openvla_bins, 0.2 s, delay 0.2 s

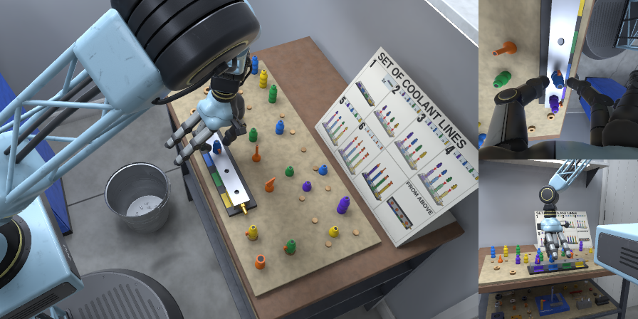R -59 -46 1076, -13 61 78, -88 30 -38, 33, tips 0 -29 176, 30 125 156, 0 27 178, -30 125 157. Base. Camera 957, 0 -56 -83

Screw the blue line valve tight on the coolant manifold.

128 128 128 128 127 127 54 128 128 128 128 128 128 128 128 128 128 128 128 128 128 128
